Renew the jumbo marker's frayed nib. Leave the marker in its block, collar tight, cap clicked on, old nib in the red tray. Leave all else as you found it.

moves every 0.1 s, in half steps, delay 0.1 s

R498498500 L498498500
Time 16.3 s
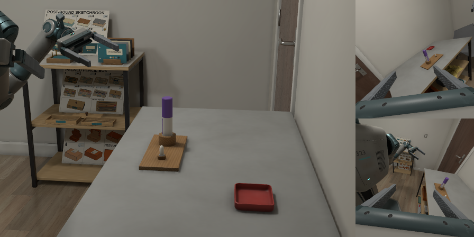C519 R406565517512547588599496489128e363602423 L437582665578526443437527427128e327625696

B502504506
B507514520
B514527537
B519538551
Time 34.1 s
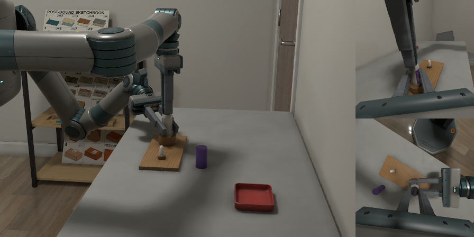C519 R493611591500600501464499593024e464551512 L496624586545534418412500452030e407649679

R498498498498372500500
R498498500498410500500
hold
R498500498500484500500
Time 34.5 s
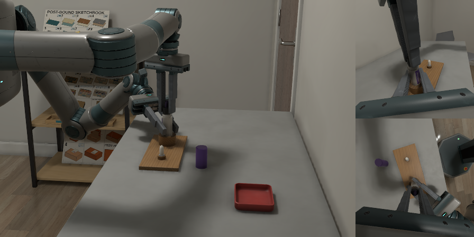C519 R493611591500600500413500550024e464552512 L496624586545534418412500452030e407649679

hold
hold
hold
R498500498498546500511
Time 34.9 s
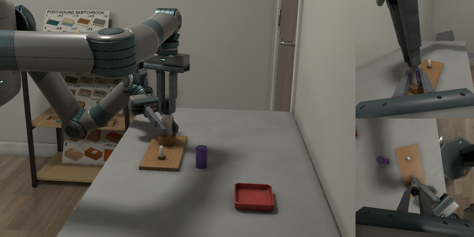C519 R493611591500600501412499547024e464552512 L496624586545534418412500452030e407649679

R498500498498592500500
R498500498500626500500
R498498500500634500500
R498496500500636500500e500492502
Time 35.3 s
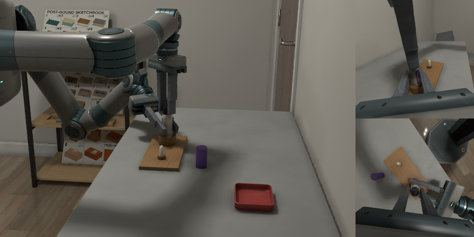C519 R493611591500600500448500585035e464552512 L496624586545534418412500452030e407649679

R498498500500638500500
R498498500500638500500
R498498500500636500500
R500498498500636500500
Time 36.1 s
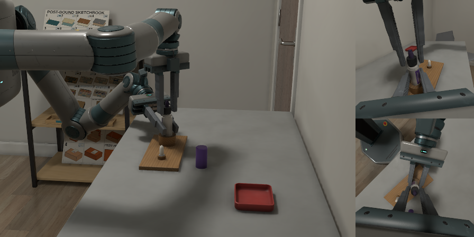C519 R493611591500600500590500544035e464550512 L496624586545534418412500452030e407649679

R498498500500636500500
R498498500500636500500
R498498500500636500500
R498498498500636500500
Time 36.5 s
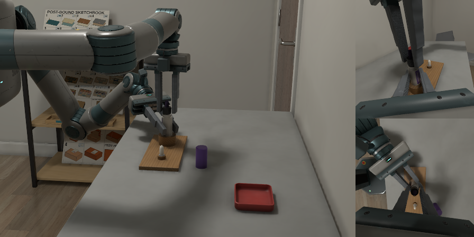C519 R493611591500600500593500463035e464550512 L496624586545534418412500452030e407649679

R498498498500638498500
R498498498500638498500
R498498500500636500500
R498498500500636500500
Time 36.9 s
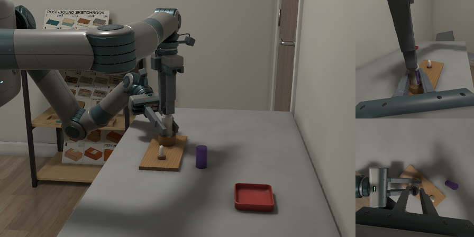C519 R493611591500600500535500406035e463550512 L496624586545534418412500452030e407649679

R498498500500636500500
R498498500500638500500e500494502
R498498500500638500500
R498498498500636500500
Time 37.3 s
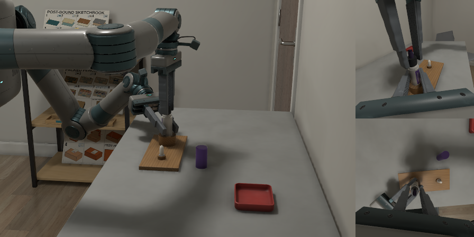C519 R493611591500600500455500411035e463549512 L496624586545534418412500452030e407649679

R498500498500636500500
R498500498500636500500
R498498500500630500465
R498498500500588500500
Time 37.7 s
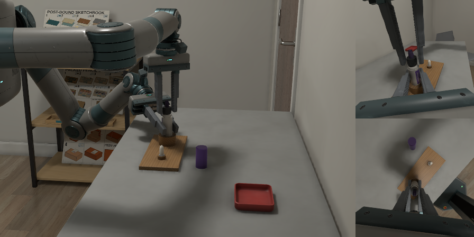C519 R493611591500600500404500473035e463548511 L496624586545534418412500452030e407649679

R498498500500534500500
R498498500500464500500
R498498498500410500500
R498498498500378500500
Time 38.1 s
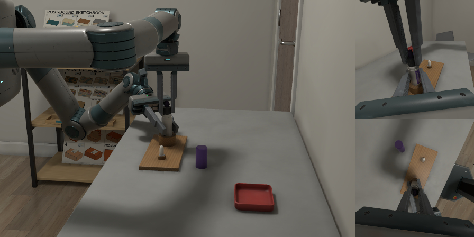C519 R493611591500600500401500486024e463548512 L496624586545534418412500452030e406649679

R498498498500368500500
R498498500500366500500
R498498500500364500500
R498498500500364500500
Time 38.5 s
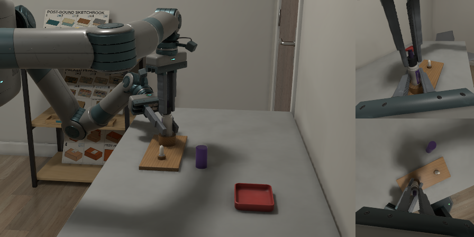C519 R493611591500600500441500419024e463549512 L496624586545534418412500452030e407649679

R498498498500364500500
R498498498502364500500
R498498498502362500500
R498498498500364500500
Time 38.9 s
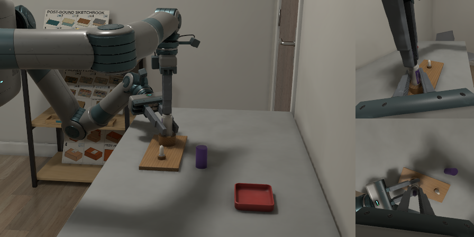C519 R493611591500600500520500402024e464550512 L496624586545534418412501452030e407649679

R498498498500364500500
R498498498500364500500
R498498498500364500500
R498498498500364500500
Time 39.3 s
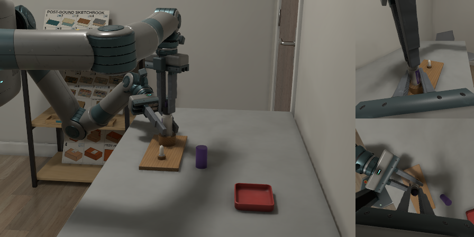C519 R493611591500600500586500448024e464550512 L496624586545534418412501452030e407649679

R498498498500364500500
R498498498500364500500
R498498498500364500500
R498498498500364500500
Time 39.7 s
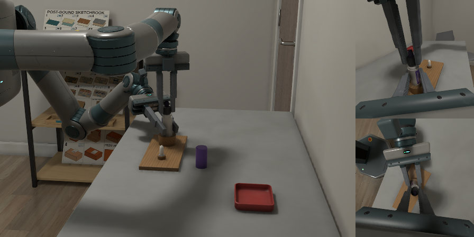C519 R493610591501600500596499528024e463551512 L496624586545534418412501452030e407649679

R498498498500364500500
R498498498498364500500
R498498498498364500500
R498498498498364500500
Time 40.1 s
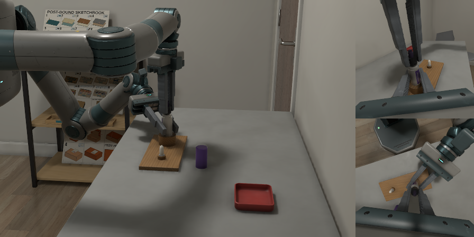C519 R493610591500600500545500590024e463551511 L496624586545534418412500452030e407649679

R498498498500364500500
R500498498500364500500
R500498498500362500500
R498498500498362500500
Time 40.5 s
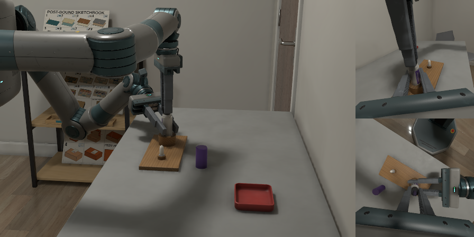C519 R493610591500600501464499593024e463551511 L496624586545535418412500452030e407649679

R498498500498372500500
R498498500500410500500
R498498498500454500500
hold
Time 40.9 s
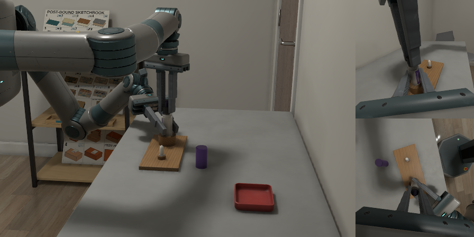C519 R493610591500600500413500550024e464552512 L496624586545534418412500452030e407649679

hold
hold
R498498500500546500511
R498498500500592500500
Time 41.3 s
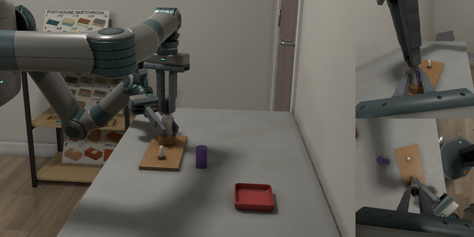C519 R493610591500600500412500548024e464552512 L496624586545534418412500452030e407649679

R498498500500624500500
R498498500500634500500e500494502
R498498498500636500500
R498498498500638500500
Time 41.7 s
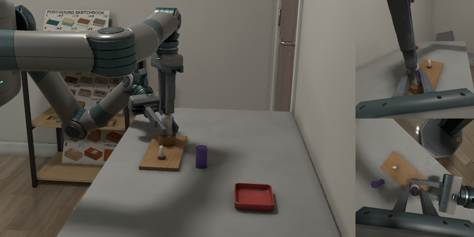C519 R493610591500600500467500594035e464551512 L496624586545534418412500452030e407649679

R500498498500638500500
R500498500500636500500
R498498500500636500500
R498498500500636500500
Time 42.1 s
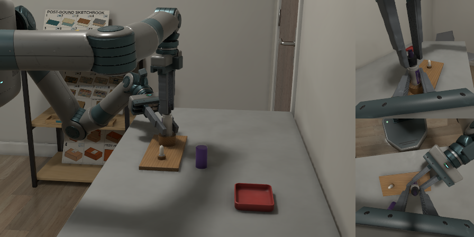C519 R493610591500600500547500588035e464550512 L496624586545534418412500452030e407649679

R498498500500636500500
R498498500500636500500
R498498500500638500500
R498498498500638500500
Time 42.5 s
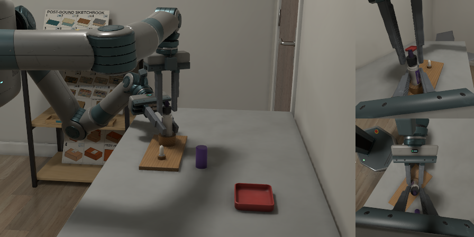C519 R493610591500600500597500525035e464550512 L496624586545534418412500452030e407649679

R498500498500636500500
R498500498500636500500
R498498500500636498500
R498498500500638498500
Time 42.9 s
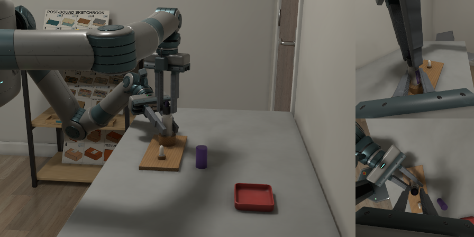C519 R493610591499600500583500445035e464550512 L496624586545534418412500452030e407649679

R498498500500636498500
R498498500500636500500e500494502
R498498498500636500500
R498498498500638500500
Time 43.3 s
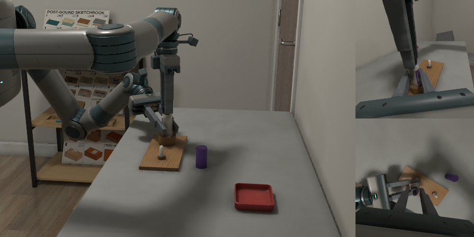C519 R493610591500600500516500401035e464549512 L496624586545534418412500452030e407649679

R498500500500638500500
R498498500500636500500
R498498500500636500500
R498498500500636500500
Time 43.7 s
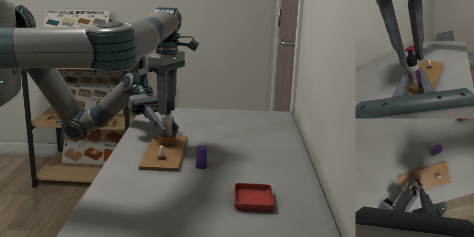C519 R493610591500600500437500422035e463548512 L496624586545534418412500452030e407649679

R500498498500638500500
R500498498500630500465
R498498498500588500500
R498498500500534500500
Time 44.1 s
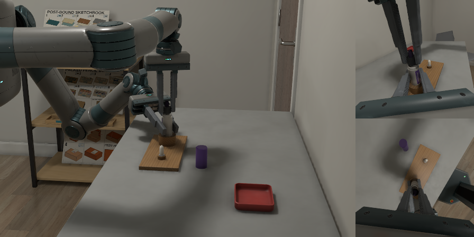C519 R493610591500600500400500491024e463548511 L496624586545534418412500452030e407649679

R498498500500464500500
R498498500500410500500
R498498500500378498500
R498498500500368498500
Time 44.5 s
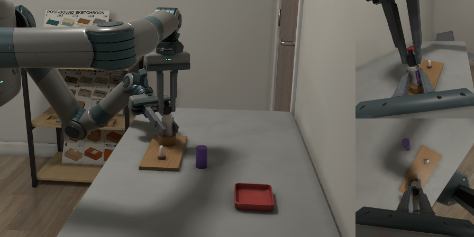C519 R493610591500600500405500468024e463548512 L496624586545534418412500452030e407649679

R498498498500364500500
R498498498500364500500
R498498498500364500500
R498498498500364500500
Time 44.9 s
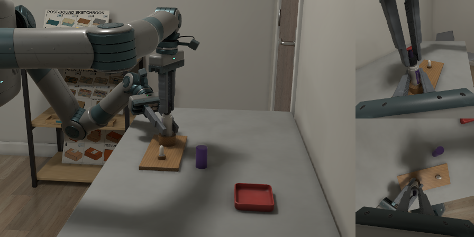C519 R493610591500600500459500409024e463549512 L496624586545534418412500452030e407649679

R498498498500364500500
R498498498500364500500
R498498498500364500500
R498498498500364500500
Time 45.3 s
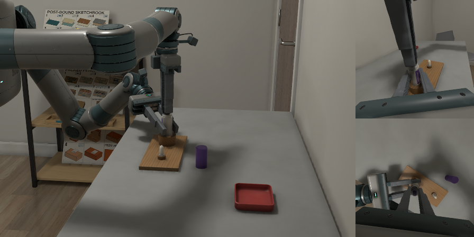C519 R493610591500600500539500408024e464549512 L496624586545534418412501452030e407649679

R498498498500364500500
R498498498500364500500
R498498498500364500500
R498498498500364500500
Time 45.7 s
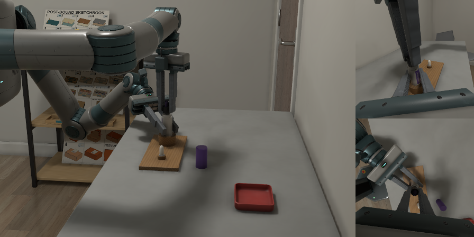C519 R493610591500600500594500467024e464550512 L496624586545534418412501452030e407649679

R498498498500364500500
R498498498500364500500
R498498498500364500500
R498498498500364502500
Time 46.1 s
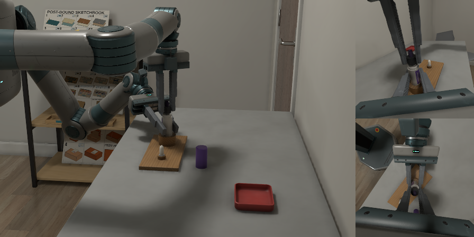C519 R493610591501600500588499547024e464551512 L496624586545535418412501452030e407649679

R498498498500364500500
R500498498500362500500
R498498498500362500500
R500498498498364500500
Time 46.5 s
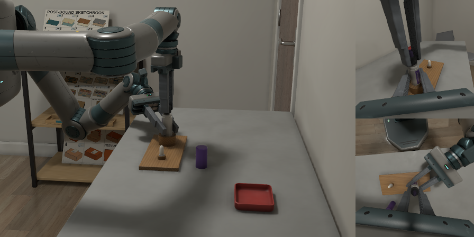C519 R493610591500600501525499597024e463551511 L496624586545535418412500452030e407649679

R498498500498364500500
R498498500500364500500
R498498498500364500500
R498498498500372500500
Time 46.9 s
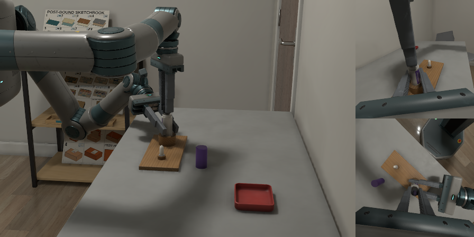C519 R493610591500600500446500584024e464551512 L496624586545534418412500452030e407649679

R498498498500410500500
R498498500500454500500
hold
hold
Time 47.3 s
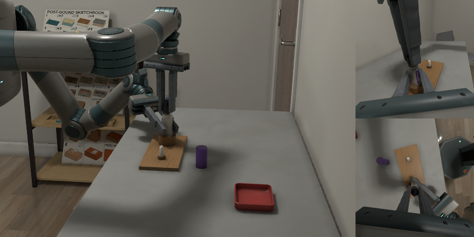C519 R493610591500600500412500548024e464552512 L496624586545534418412500452030e407649679

hold
R498498500500546500511
R498498500500592500500
R498498500500624500500e500492502
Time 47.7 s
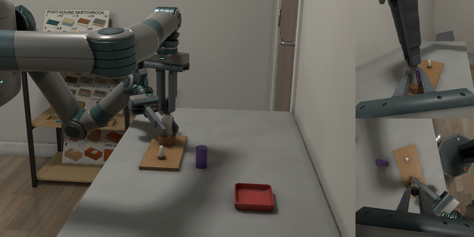C519 R493610591500600500420500559035e464552512 L496624586545534418412500452030e407649679

R498500498500634500500
R500498498500636500500
R500498500500638500500
R498498500500638500500
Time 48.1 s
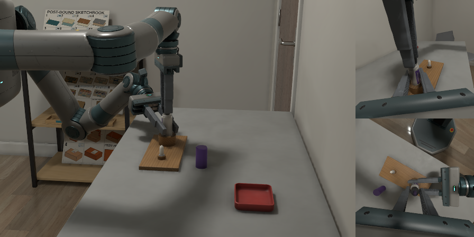C519 R493610591500600500487500599035e464550512 L496624586545534418412500452030e407649679

R498498500500636500500
R498498500500636500500
R498498500500636500500
R498498498500638500500
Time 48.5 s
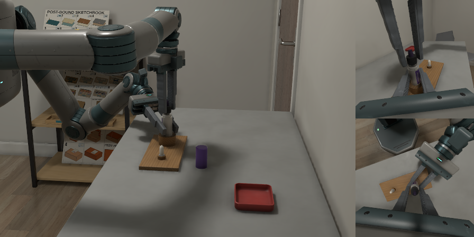C519 R493610591500600500565500576035e464550512 L496624586545534418412500452030e407649679

R498498498502638500500
R498498498502636500500
R498498500500628500465
R498500500500588500500
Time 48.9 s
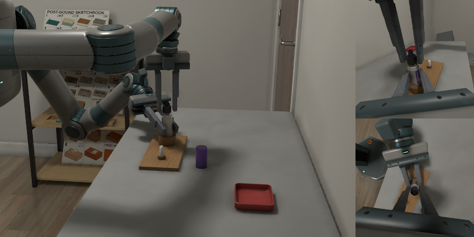C519 R493610591500600500600500504035e463550512 L496624586545534418412500452030e407649679

R498498500500534500500
R498498500500464500500
R498498500500410500500
R498498500500378500500
